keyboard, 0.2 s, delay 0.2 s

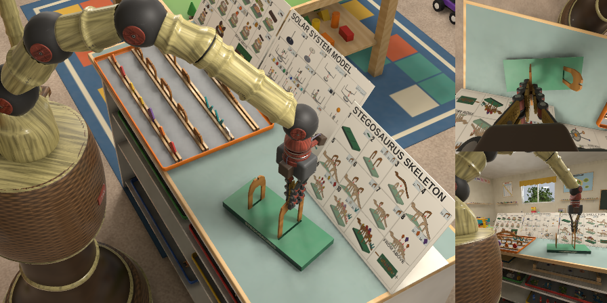R 155 1306 1028, 0 100 0, -69 0 72, 4. Camera 1466, -1 74 67, 100 1 0

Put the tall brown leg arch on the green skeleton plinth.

> a1 f2 s1 l1 x4
